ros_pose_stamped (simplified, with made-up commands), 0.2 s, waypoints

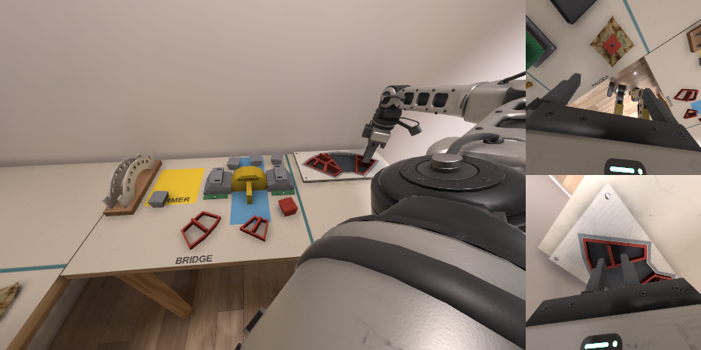R 180 -698 48, 0 0 -100, -30 95 0, 27. L 486 267 243, 0 0 -100, 0 -100 0, 110. Base. Head -46 42. Camera 98 -61 425, 51 -54 -67, -73 -69 0
right_pose: {position: {x: 0.1804, y: -0.6981, z: 0.0481}, orientation: {x: 0.153, y: -0.988, z: -0.001, w: 0.000}}
right_gripper: {position: 0.0267}
left_pose: {position: {x: 0.4860, y: 0.2666, z: 0.2430}, orientation: {x: 1.000, y: 0.001, z: 0.000, w: 0.000}}
left_gripper: {position: 0.1100}
base: {forward: 0.0000, left: 0.0000, turn_left: 0.000}
head: {pan: -0.811, tilt: 0.732}

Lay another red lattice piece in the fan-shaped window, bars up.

right_pose: {position: {x: 0.1924, y: -0.6662, z: 0.0838}, orientation: {x: 0.222, y: -0.975, z: -0.001, w: 0.000}}
left_pose: {position: {x: 0.4859, y: 0.2668, z: 0.2430}, orientation: {x: 1.000, y: 0.001, z: 0.000, w: 0.000}}
base: {forward: -0.0002, left: 0.0000, turn_left: 0.000}
